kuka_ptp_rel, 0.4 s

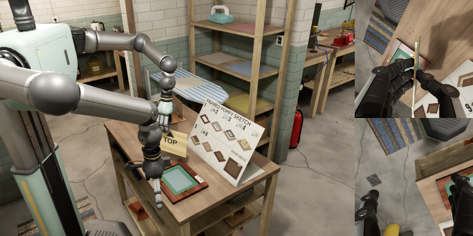R joints 97 31 -125 96 -58 3 43, 525 -195 201, -1 0 -100, -36 93 0, 126, tips 0 -75 145, 23 74 147, 0 74 147, -23 74 147. L joints 74 48 -90 102 -74 -3 32, 475 206 207, -8 -20 -98, 32 92 -21, 0, tips 0 10 144, 23 -6 145, 0 -5 147, -23 -4 146. Torso joints 904. Base. Camera 751 -869 878, -17 86 -48, 99 16 -5

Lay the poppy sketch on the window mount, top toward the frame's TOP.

R: PTP_REL {A1 0.10, A2 0.06, A3 0.04, A4 0.31, A5 -0.08, A6 -0.13, A7 0.20}
L: PTP_REL {A1 6.29, A2 -22.28, A3 -13.57, A4 -21.25, A5 3.40, A6 11.92, A7 -28.68}
